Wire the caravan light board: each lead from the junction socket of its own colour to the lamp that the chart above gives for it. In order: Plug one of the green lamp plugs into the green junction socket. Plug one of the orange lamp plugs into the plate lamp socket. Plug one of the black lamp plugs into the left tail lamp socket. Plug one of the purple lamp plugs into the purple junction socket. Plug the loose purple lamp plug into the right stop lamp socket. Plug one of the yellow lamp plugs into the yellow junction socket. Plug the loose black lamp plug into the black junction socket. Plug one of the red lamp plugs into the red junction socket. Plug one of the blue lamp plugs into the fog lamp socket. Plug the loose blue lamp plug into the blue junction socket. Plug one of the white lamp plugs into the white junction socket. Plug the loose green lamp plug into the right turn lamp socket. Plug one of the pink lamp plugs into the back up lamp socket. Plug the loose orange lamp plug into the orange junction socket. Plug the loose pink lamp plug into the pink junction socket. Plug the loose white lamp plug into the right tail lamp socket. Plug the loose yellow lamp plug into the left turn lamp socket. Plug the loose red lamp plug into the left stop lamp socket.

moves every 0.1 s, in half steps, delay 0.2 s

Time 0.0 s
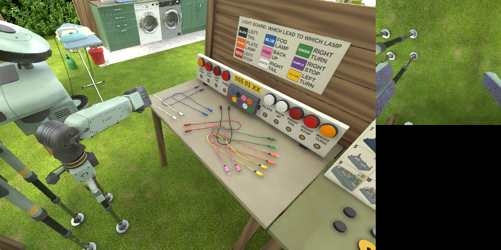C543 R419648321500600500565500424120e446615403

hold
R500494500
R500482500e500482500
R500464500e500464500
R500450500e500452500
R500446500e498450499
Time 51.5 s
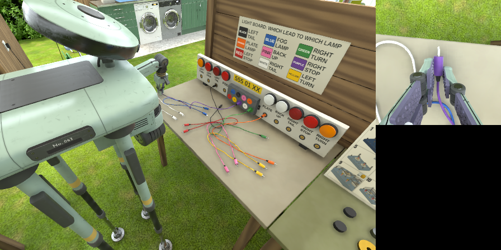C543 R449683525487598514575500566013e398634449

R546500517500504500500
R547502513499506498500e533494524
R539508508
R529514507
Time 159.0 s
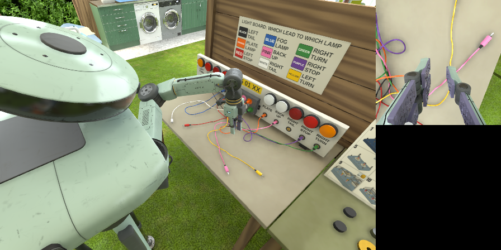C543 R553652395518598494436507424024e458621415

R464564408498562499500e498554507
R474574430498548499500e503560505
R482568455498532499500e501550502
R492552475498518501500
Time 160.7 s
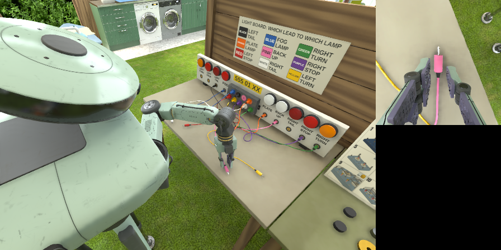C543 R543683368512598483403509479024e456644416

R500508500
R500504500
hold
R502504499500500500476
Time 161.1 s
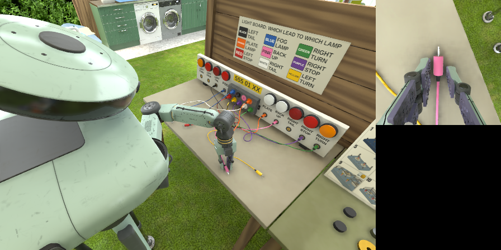C543 R543686368512598483403509479024e456646416

hold
hold
hold
hold
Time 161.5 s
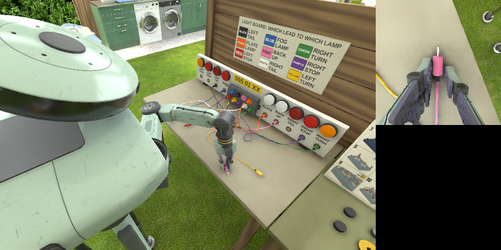C543 R543686368512598483403509479015e456646416

hold
hold
hold
R498490501
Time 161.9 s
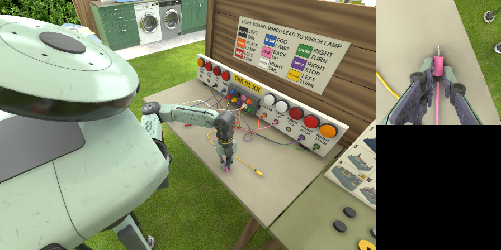C543 R543686368513598483403509480013e456646416

R499474502
R503448512500494500500
R507426525500484500500
R509414541501470502500
R513408557499458502500e491432498
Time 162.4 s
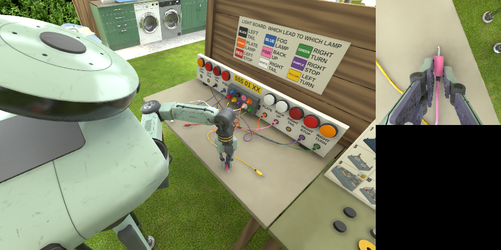C543 R543680369513598483403509478013e456643416

R516418570499448502500
R519430582499442502500
R522448591499438502500
R523466597501436502500e494458493
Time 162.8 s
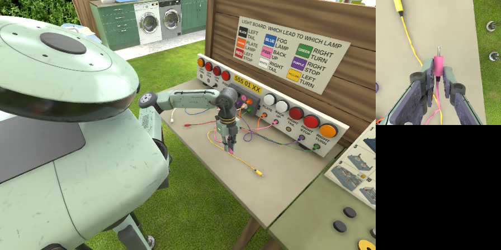C543 R546662380516598487413508452013e455631416

R524482601501434502500e498464494
R525490603499432502500e501472496
R525498603498430501500e510480497
R524500601500432500500e514482498
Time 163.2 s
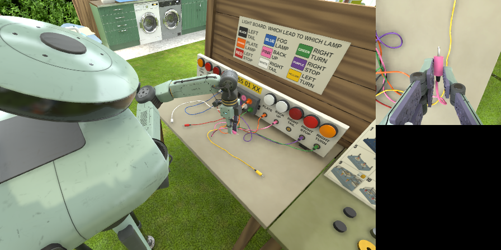C543 R551654400518598493443505418013e454623415

R524502601500432500500e520482499
R525502603500432500500e529480499
R525502603500434500500e535484499
R528502606500436500500e546488501
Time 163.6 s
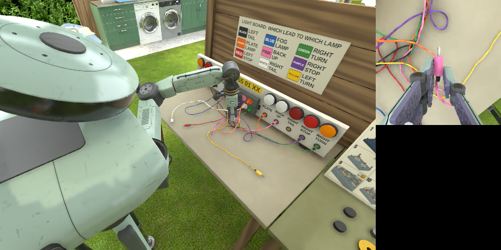C543 R556653421519598500489502401013e458619414

R531504610500440500500e556492500
R532508607499446498500e562498500
R536514598499454498500e570502498
R537518587502464499500e573504495
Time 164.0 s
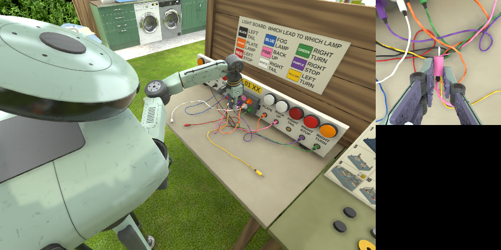C543 R561654443516598507534501406013e467616414

R536524567502478499500e567508495
R533524547502490499500
R526520528
R519516516
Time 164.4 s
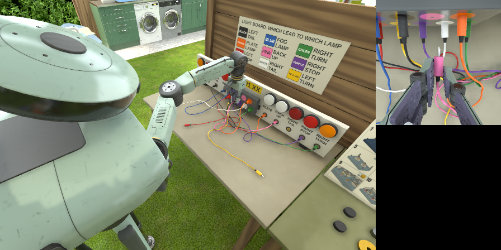C543 R568657462514599510558499419013e482617413

R510510508502500499500
hold
hold
hold
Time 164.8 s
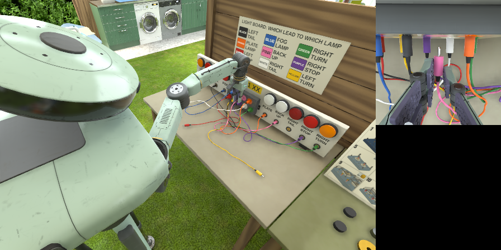C543 R572660466514598510560500420013e488619413

R505500503500498500500
R510500506
R512500507502498499500
R512500507
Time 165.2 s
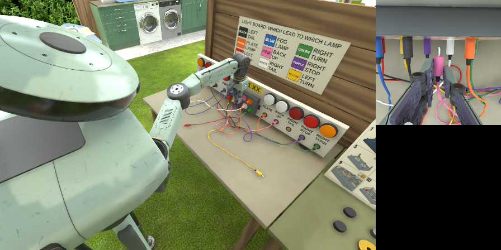C543 R573660466515598511560500420013e489619413

R513500509
R515500511
R518500512
R520500511
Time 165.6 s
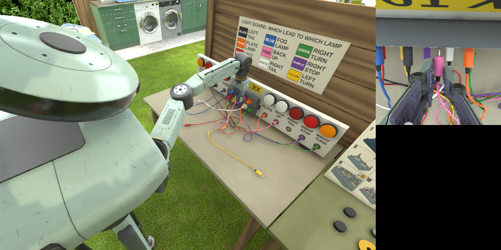C543 R575660468515598511561500421013e493619412

R520500511
R521500511
R520500511
R517500508
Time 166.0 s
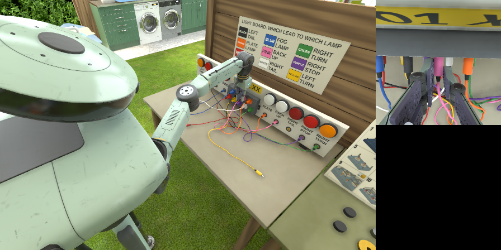C543 R578660470513599511561500421013e499619409

hold
hold
R505500503501500498500
R498500499502500499500
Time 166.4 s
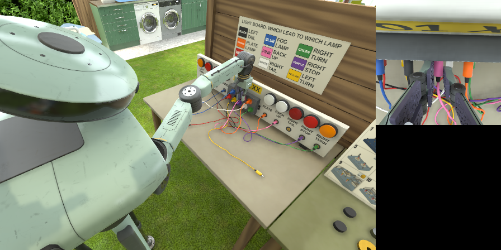C543 R578660470512599510561500421013e502619408

R495500497
R497500497498500501511
hold
hold
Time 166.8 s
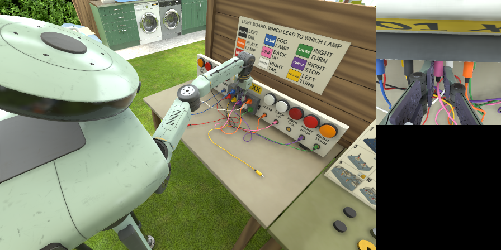C543 R578660470513599511561501421013e500619409

hold
hold
hold
R493486498
R481472492502502499500
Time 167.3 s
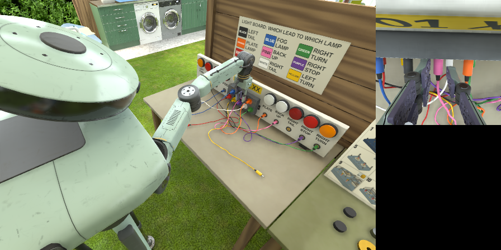C543 R578660470512599510561500421024e501619409

R453462485502510499500e430476518
R421462481500522500500e396476523
R396474482500536500500e376486524
R383486481501550502500
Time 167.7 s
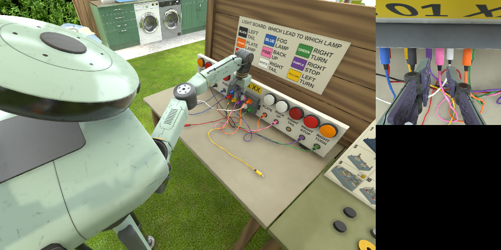C543 R575656468513599511560501420024e494617411

R380496482501560502500
R380500484500566500500
R385502486500570500500e391516493
R389502487500572500500e404514488
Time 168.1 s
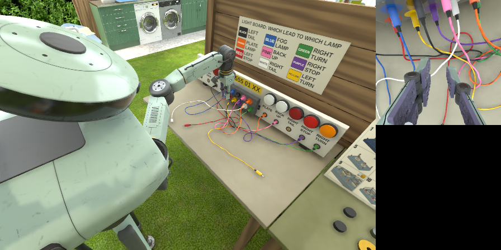C543 R551651464515599508530503405024e467616414

R389502485502574499500e410522486
R391502487502574499500e417524482
R391504487500574500500e427518480
R389502487499576498500e426500472
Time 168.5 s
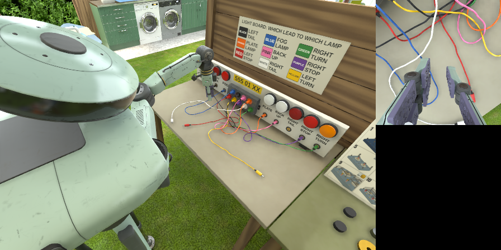C543 R527651461518598501480505402024e445620412

R391504487499576498500e426484463
R389506485499574498500e432478462
R389514485499572498500e436480459
R389524487499568498500e439482458
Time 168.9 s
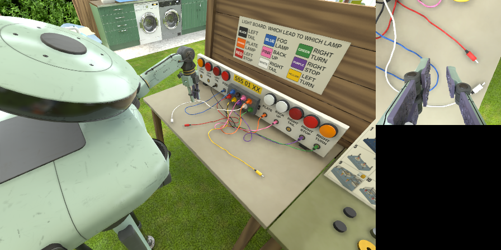C543 R505652459518598493433507426024e429620406

R400544489499562498500e444496461
R412562488499556498500e451522471
R436570492500542500500e464538482
R457566495500530500500e477540491
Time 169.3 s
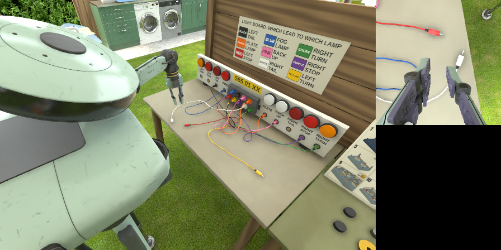C543 R482657456514598485406508466024e416618398

R479552497500518500500e486526493
R492532500e493512496
R498516501e498504499
Re501506502
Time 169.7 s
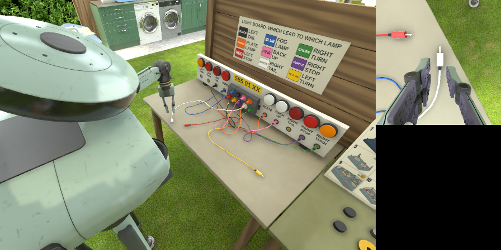C543 R472670454511598482401509489024e410625395

hold
hold
R502516499
R504536501
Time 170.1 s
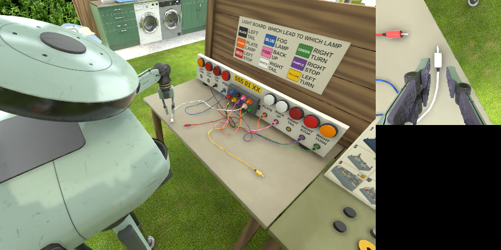C543 R472672455511598482401509490024e410626395

R506548500500498500500
R506550500e498518501
R504542501e498514499
R501530502
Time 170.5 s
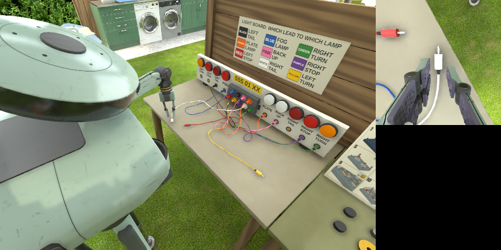C543 R472677455511598482401509490024e410630395

R500518500
R502508499
hold
hold
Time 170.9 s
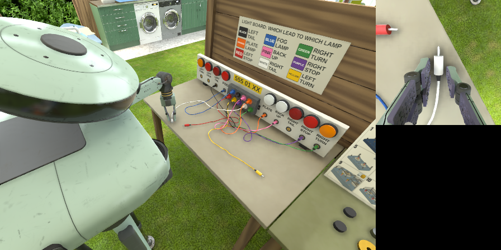C543 R473686455511598482401509489024e410632395

R500502500500500500476
hold
hold
hold
hold
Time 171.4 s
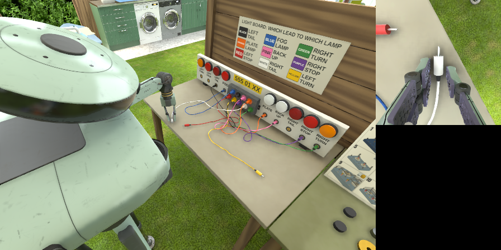C543 R473686455511598482401509489023e410632395

hold
hold
hold
R500488500
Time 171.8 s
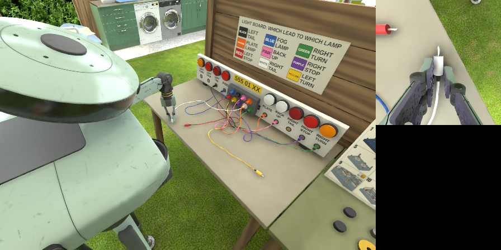C543 R473686455511598482401509489013e410633395

R504472499
R513446495500496500500
R525426492498488501500e512462505
R545416484498480501500e519450508
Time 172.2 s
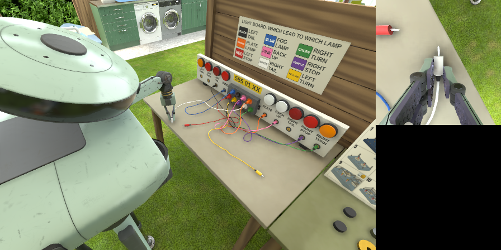C543 R473683455511598482401509489013e410632396

R567420479498474501500e525448510
R587438469498468501500e531460515
R601458466498462501500e536466518
R608478464498458501500e538472519
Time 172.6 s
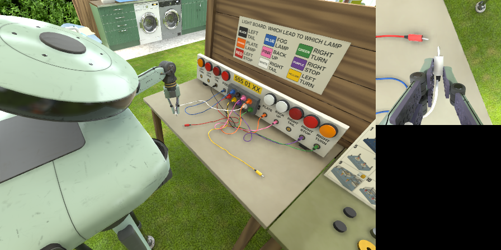C543 R482667452513598483403508476013e413622397

R608490462498458501500e540478520
R608498462496454499500e542480520
R608500462496452499500e547478521
R608500464498450499500e551476520
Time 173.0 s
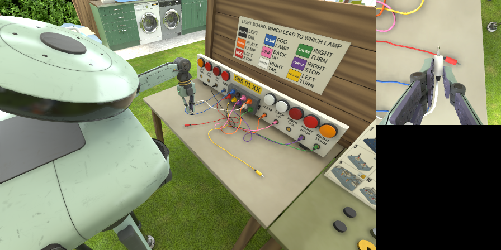C543 R504661444516598486414507449013e422616401

R610500461498450499500e556472518
R608500462498448499500e560470515
R608500462498448499500e565486520
R606500464498446499500e568500524
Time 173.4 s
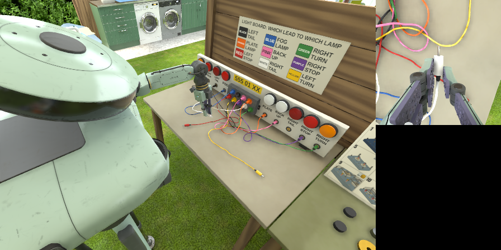C543 R527661436520597490437505423013e432611405

R606500464498448499500e574508524
R606498464498448499500e580504521
R606500462499448498500
R606500462499450496500e589498510
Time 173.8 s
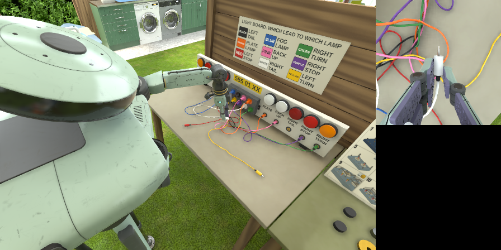C543 R550661428523597497470504405013e448609410

R610500461499450496500e597506508
R608500462497452497500e601500501
R610500461499452496500e608504495
R610500461499456498500e610512488
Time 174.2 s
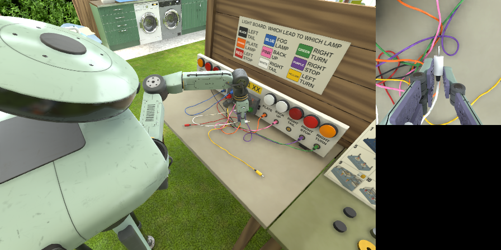C543 R572661420524597504506503400013e467609412

R608502464499458498500
R610508461499462496500
R604516465501466496500
R593532476501470498500
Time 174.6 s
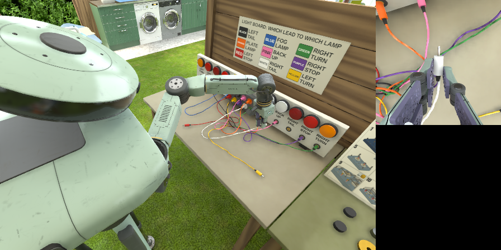C543 R592661413523597509534501406013e491610409

R578548490501476498500e576520468
R560548507501486498500
R544538519499492498500
R528524522
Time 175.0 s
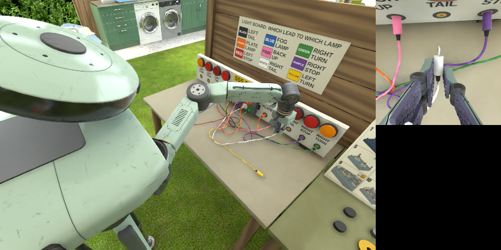C543 R613666406521597515555501417013e512613402

R517514516
R506506509
hold
hold
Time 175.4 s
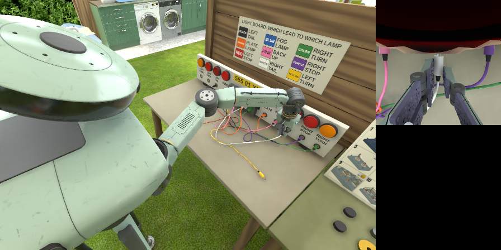C543 R622673409521597515559500420013e519618399

hold
R505500505502498499500
R511500510
R513502509500498500500
R511500510499498498500
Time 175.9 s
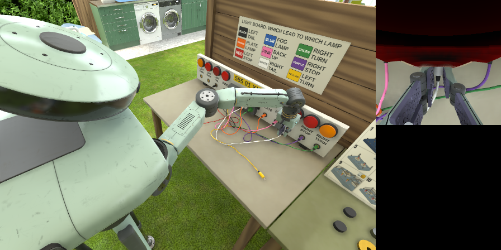C543 R622673410521596516559500420013e519618399

R508500508505498495500
R508498508508500490500
R508498506509500487500
R508492508509500487500e482488509
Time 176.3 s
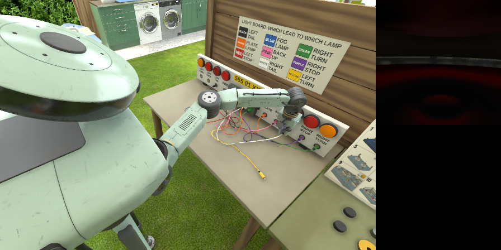C543 R625673412522596518561500421013e521619398

R510494506510500489500e487490505
R510496508508500490500e491492504
R513498511
R514496513
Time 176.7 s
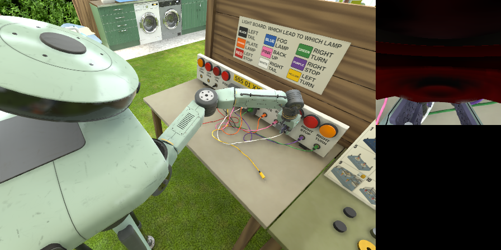C543 R626673413529593523561501421013e518618399

R513498511
R511498510
hold
R511498512
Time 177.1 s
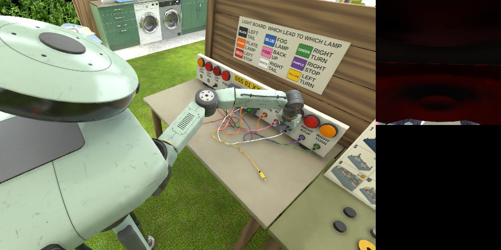C543 R627673414531592524561500421013e518618399

hold
hold
R505498505501500498500
R500498500502500499500
R498498499
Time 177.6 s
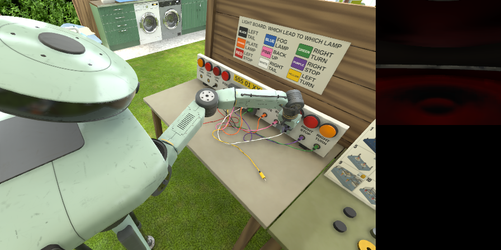C543 R627673414530592523561500420013e519618399

R498498499500500500511
hold
hold
hold
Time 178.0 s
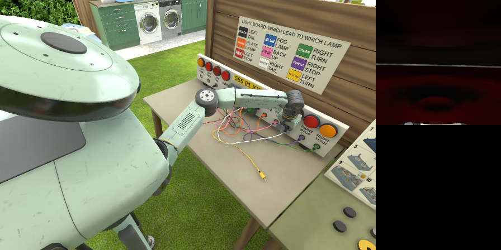C543 R627673414530592524561501420014e518618399

hold
hold
R495490497
R490476492500502500500
R474458480500506500500
